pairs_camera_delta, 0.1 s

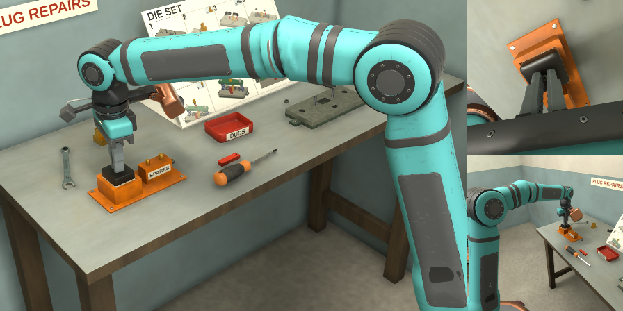R -242 18 1316, 0 85 53, -47 -47 74, 8. Base. Camera 801, 0 -84 -54

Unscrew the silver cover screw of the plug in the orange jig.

position x=+0 y=+1 z=+0 rotation rx=+0.4 ry=-31.0 rz=-19.3 grip=-8 | base forward=+0 left=+0 turn_left=+0.0
